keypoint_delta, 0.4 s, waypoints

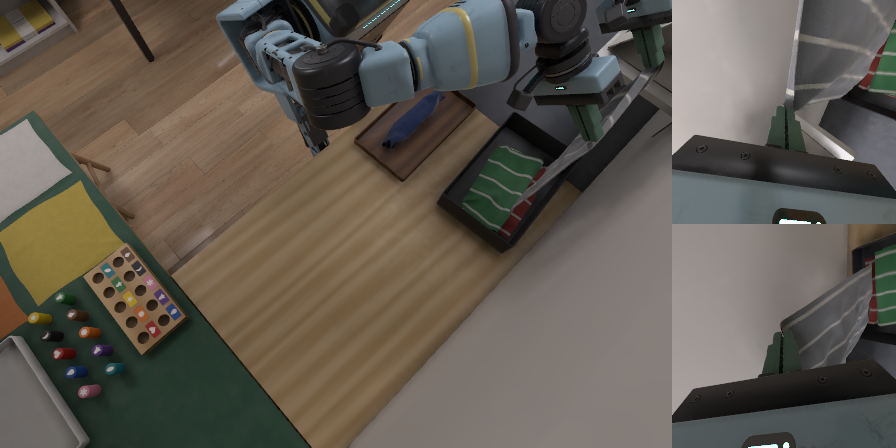R 413 550 348, 59 65 -47, -40 75 53, 2. L 553 551 498, 58 66 -48, -40 75 53, 1. Base. Camera 1004, 0 94 33, 100 0 0

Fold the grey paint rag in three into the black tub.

R513509485504499503500505508 L505510489503498503500505508 B500500500
